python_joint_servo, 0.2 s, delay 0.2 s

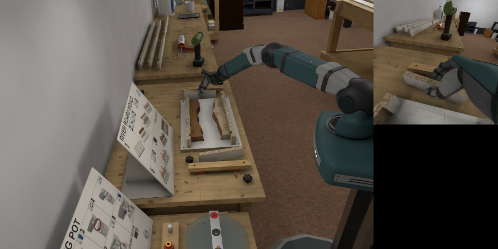R joints 42 77 48 6 51, 696 -525 5, 58 10 -81, 17 -99 0, 31, tips 16 24 125, 23 69 125, 6 70 126. Torso joints 714. Base. Camera 290 875 732, 28 -79 -54, -95 -30 -7
arm.servo_j([0.733, 1.346, 0.830, 0.098, 0.885])
arm.gripper.move(0.031)
arm.move_thumb(0.016, 0.024, 0.125)
arm.move_index(0.023, 0.069, 0.125)
arm.move_middle(0.006, 0.070, 0.126)
torso.move(0.714)
base.move(0.000, 0.000, 0.000)

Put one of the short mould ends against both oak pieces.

arm.servo_j([0.733, 1.381, 0.802, 0.090, 0.886])
arm.move_thumb(0.015, 0.024, 0.125)
arm.move_middle(0.006, 0.069, 0.125)
